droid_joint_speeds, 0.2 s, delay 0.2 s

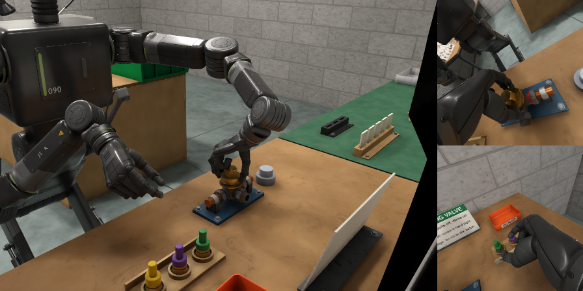R joints 29 12 -39 124 -11 -91 102, 499 -48 161, 54 54 -64, 71 -71 0, 19, tips 15 23 124, 15 70 125, 6 44 75, -10 40 66, -22 39 59. L joints 92 24 -107 55 123 -104 -140, 489 204 89, 0 1 -100, 98 17 0, 47, tips 15 -15 124, 24 -77 126, 6 -78 125, -10 -41 64, -21 -39 58. Torso joints 287. Base. Camera 1042 -486 563, -60 69 -40, 75 66 2

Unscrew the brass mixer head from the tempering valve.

[0.00, 0.00, 0.00, 0.00, 0.00, 0.00, 0.00, 0.80, 0.000, 0.000, 0.000, 0.000, 0.000, 0.000, 0.000, 0.000, 0.000, 0.000, 0.000, 0.000, 0.000, 0.000, 0.000, 0.06, 0.70, 0.01, 0.77, 0.34, 1.24, 1.78, 0.67, 0.000, 0.000, 0.000, 0.000, 0.000, 0.000, 0.000, 0.000, 0.000, 0.000, 0.000, 0.000, 0.002, 0.005, -0.003, 0.000, 0.000, 0.000, 0.00]
